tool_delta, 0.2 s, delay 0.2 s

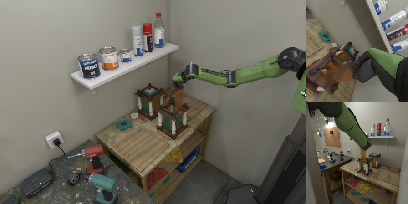R 143 654 1065, 20 92 33, -74 -8 66, 7, tips 15 35 124, 24 56 125, 6 57 125, -10 38 59. Base. Camera 1067, -3 58 81, 100 5 0

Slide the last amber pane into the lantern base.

R501501499500500500493t502519493i498491497m500492496r500500500 B500500500
